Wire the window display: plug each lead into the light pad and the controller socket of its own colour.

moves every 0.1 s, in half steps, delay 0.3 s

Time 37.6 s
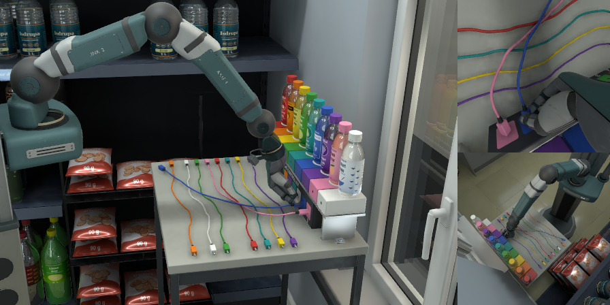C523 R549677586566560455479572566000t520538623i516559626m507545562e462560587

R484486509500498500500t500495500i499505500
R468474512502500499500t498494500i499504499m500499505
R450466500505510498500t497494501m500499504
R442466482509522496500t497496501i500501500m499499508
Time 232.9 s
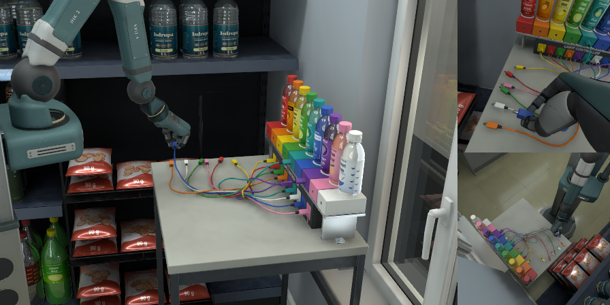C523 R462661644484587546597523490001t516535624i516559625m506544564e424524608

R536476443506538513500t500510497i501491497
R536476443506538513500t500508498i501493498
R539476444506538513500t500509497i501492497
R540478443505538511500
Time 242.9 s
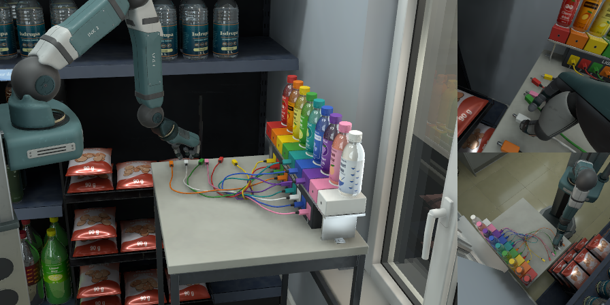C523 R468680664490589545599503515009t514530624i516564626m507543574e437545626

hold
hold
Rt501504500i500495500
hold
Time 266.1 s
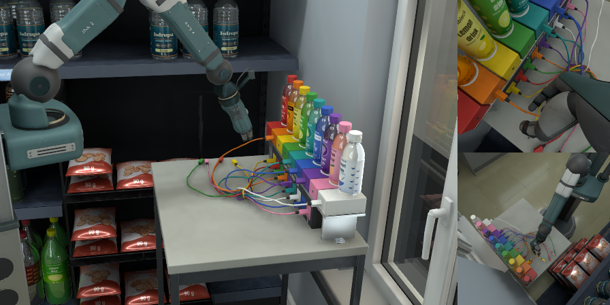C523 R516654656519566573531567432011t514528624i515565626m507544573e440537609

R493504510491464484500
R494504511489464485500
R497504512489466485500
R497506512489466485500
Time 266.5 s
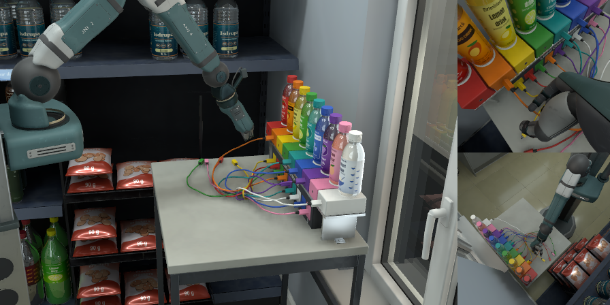C523 R514655658507570571554557439011t514528624i515565626m506543574e440537610

R496504511488466483500
R496504511488466483500
R494506511488466483500
R495508513486466484500
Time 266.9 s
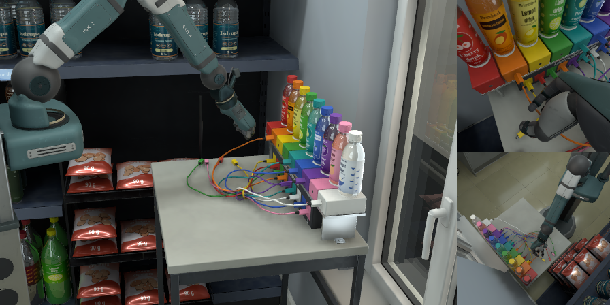C523 R513656660497575566574546451011t514528624i515565626m506543574e440537611

R495510513486466484500
R495512513486468484500
R492512512488468483500
R494514511488470483500
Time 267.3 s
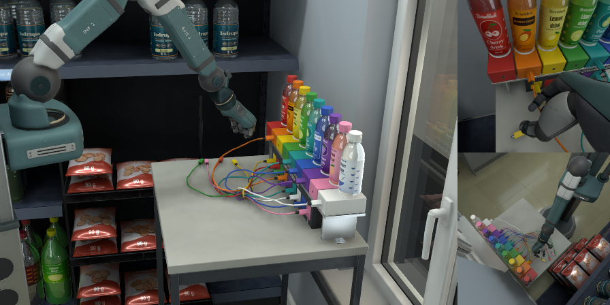C523 R512657662491581557589533467011t514528624i515565626m506543574e440538612

R493516510488472483500
R493522510489474485500
R491528510487474486500
R491546510487474486500
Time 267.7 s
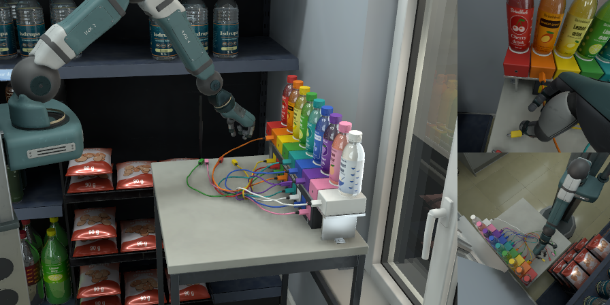C523 R510660664490587548597519485011t514528624i515565626m506543574e441540613

R489560509489474485500
R488560507491480489500
R492548506493484490500
R495528502
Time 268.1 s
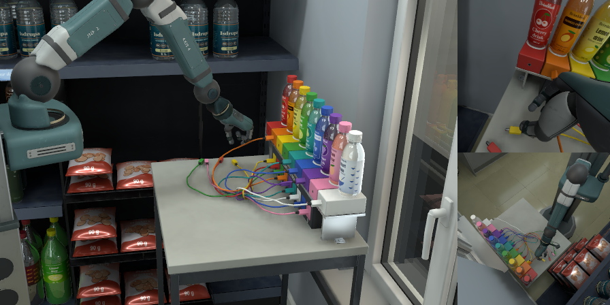C523 R509668666491592538600509503011t514528624i515565626m506543574e443544616

hold
R500500500500500500500
hold
hold
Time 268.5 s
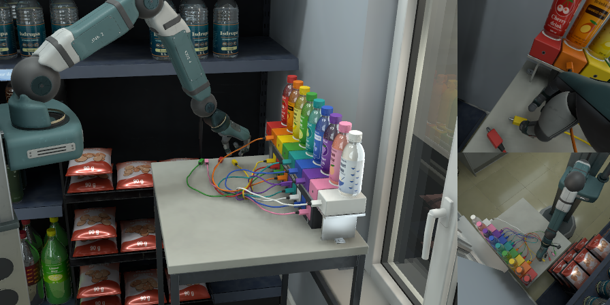C523 R507676666493594533599503512011t514528624i515565626m506543574e446550619

R503518501504504500500
R503534501507508501500
R503542501
R502534499503504501500
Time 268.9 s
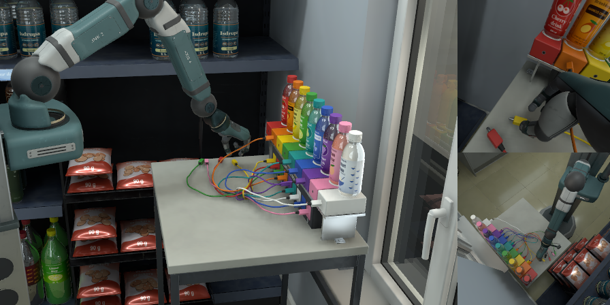C523 R507676667493594533599503512011t514528624i515565626m506543574e446550619

R499522498
hold
R500502500
Rt500504501i500495500
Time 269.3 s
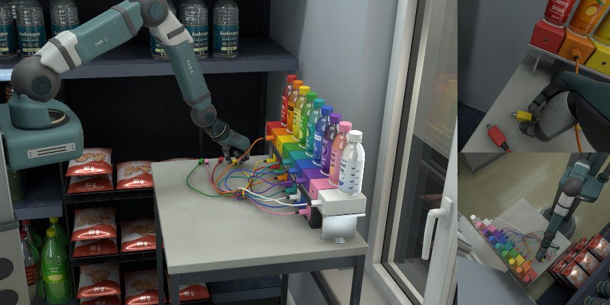C523 R508684667493593537600504508011t514528624i515565626m506543574e449556621

Ri500495500
Ri500494500
Rt501506500i501494500
Rt501506500i501494500
Rt500503499i500497499
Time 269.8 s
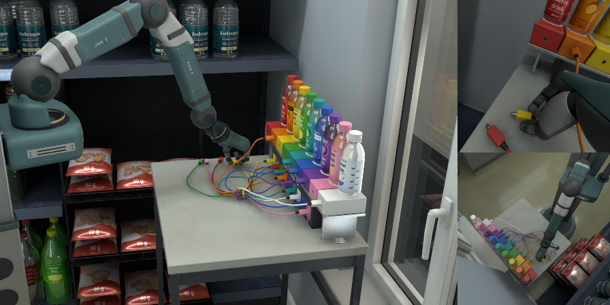C523 R508684667494593537600503508007t515530625i516561626m506543574e449557621

Rt501511497i502488496m500500499
Rt502519494i503481493m501500497
R498498501t502524492i504477491
R499476498502506504500m500500497
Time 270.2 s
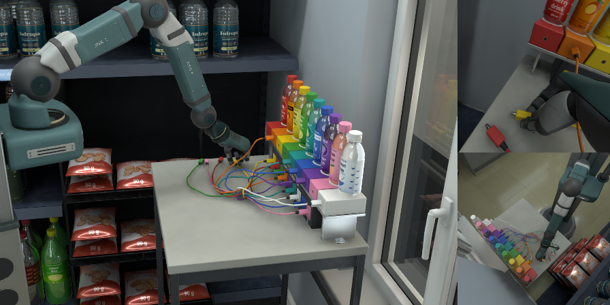C523 R508684667494593537600503508003t515533625i516558627m506543574e449557621

R500450496506512508500t502519493i503480492m500500497
R500420491510520513500t502513496i502486495m500500497
R499408487512526517500t501511496i502488496m500500497
R495416483513530519500t501513496i502487496m500500497
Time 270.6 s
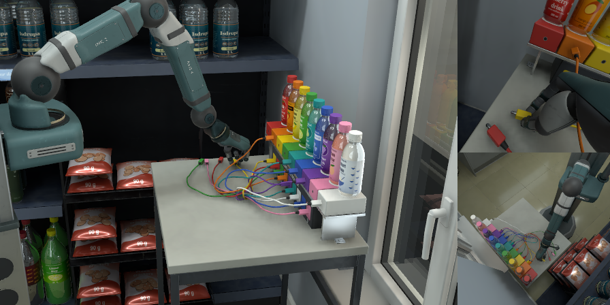C523 R508683667493593537600504507000t515535625i516557626m507543571e449556620

R492434477513532520500m500500497
R488450473512532521500t501512497i502488496m500500497
R487458471512534521500m500500497
R485464472513534519500
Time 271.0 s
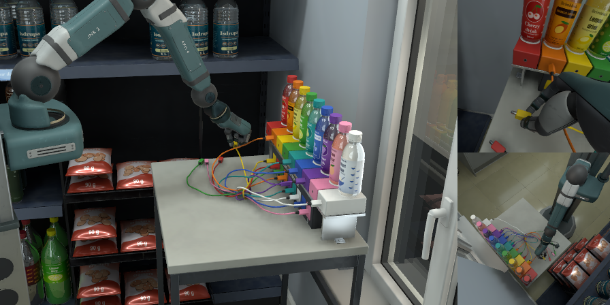C523 R508666664491588546598515491001t515534625i516557626m506544568e443543615

R484468470513534519500m500501498
R484470470511534519500
R484472470511534519500
R484474470511536519500
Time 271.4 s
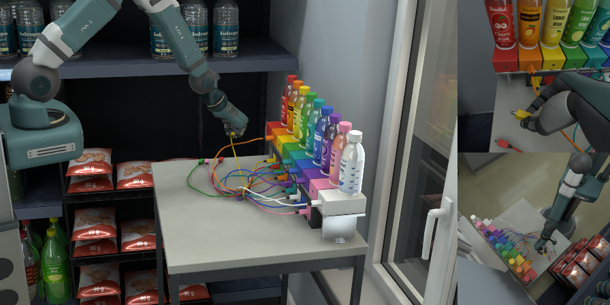C523 R505657660491583555592529472001t515534625i516557626m506544565e437535610

R487476471510536517500
R492478471510536517500
R494482472509536516500
R500488471507536516500
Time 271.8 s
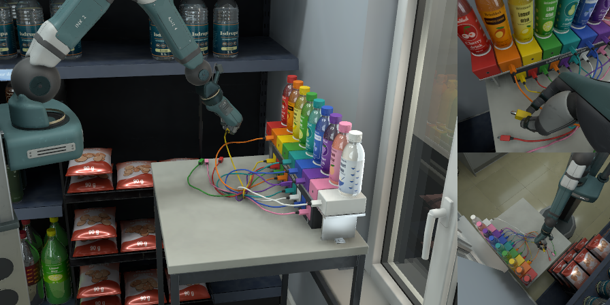C523 R502651653496576564576545452002t515534625i516557626m506545563e433529606

R508494473507536516500
R522504475507536516500
R539516479506538515500
R560532482506538513500
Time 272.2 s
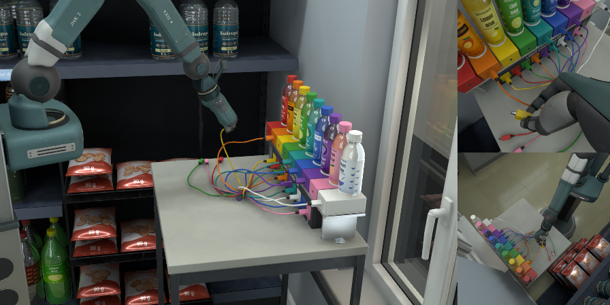C523 R501647648505572569555556438002t515534625i516557626m506545563e430526603

R574546485505536511500t501513496i502487496
R572544490504528509500t501515495i502485495
R565536493502520505500t502517494i503483493
R556526499501512502500t502519493i504481492
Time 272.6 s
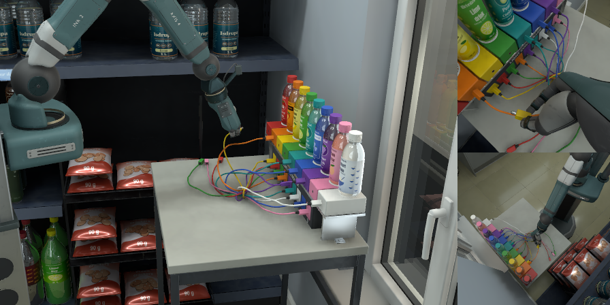C523 R508649644516569570531564430002t515534625i516557626m506545563e435529603

R554520504500508500500t502521492i504479491
R549516507t502523492i503478491
R543512507500502500500t502522492
R526506504
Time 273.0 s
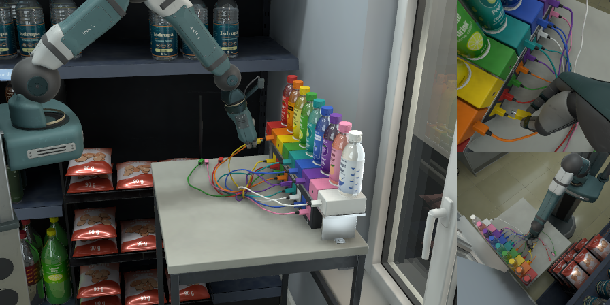C523 R522657643523569569517567428001t515534625i517557626m506545563e445539605

Rt502516495i501483494
Rt502514496i501485495
R499500498t502511497i501487496m500500499
hold
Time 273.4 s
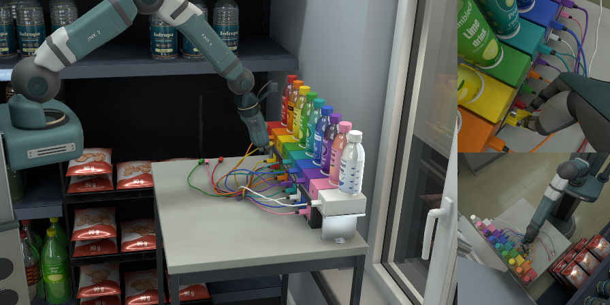C523 R531660644524569568515567427001t515535625i518557627m506545563e450546606

R500500500500502500500
R502498499499508507500
R504498500498514516500
R508500499497518519500
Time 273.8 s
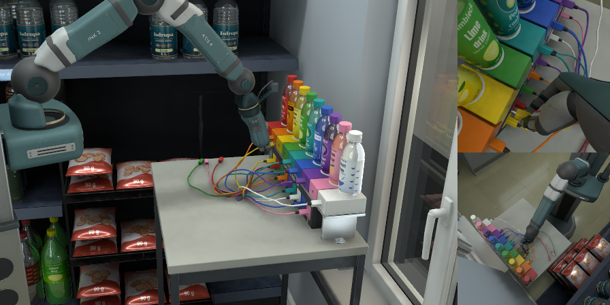C523 R531660644524569569515567427002t516534625i516557627m506545562e450546606

R506500499497518519500
R509498500499512512500
R510500502
R510500502
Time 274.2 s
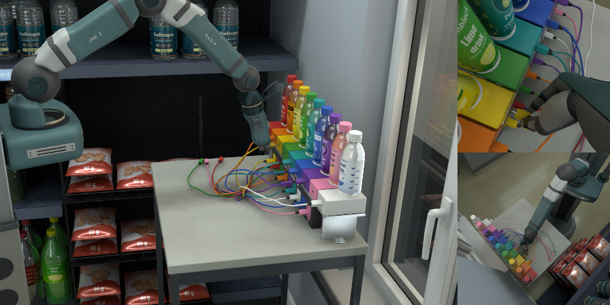C523 R531660644524571566503567426002t516534625i516557627m506545562e451548606

R510500502500500500500
Rt501513496i502486495
Rt502515495i503484494
Rt503517495i503482493
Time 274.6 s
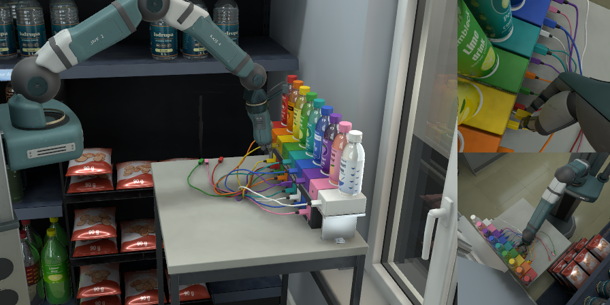C523 R533660644523573564496567425002t515534625i516557627m506545562e452550607

Rt503518494i503481492
Rt503520493i503479491
Rt504522491i504477490
Rt505526490i505474488m500500501
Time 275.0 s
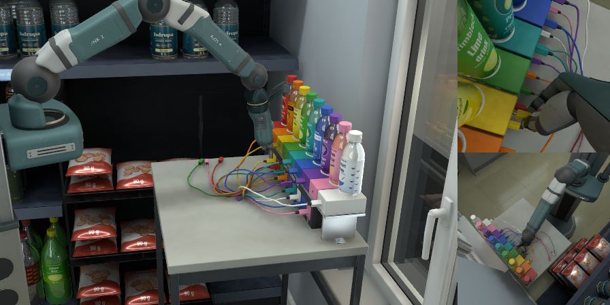C523 R534660644523573564496566425001t514535625i517557627m506545562e453551607

R503500501500502500500t506533484i507467482
R505500502500504500500t506534484i506465481
R505500502501506502500
R506500504499506503500
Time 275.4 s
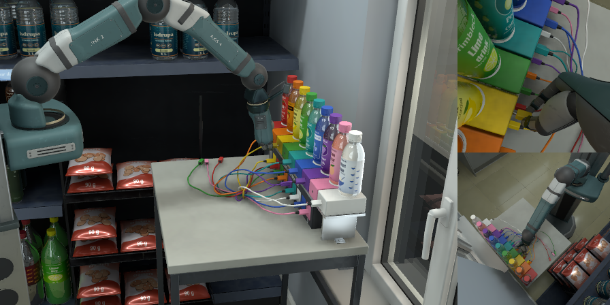C523 R534660644523573564496566425000t514535625i517557626m506545562e453551607

R511498504500506504500
R514496507498506505500
R517496508499508507500
R517496510499508507500
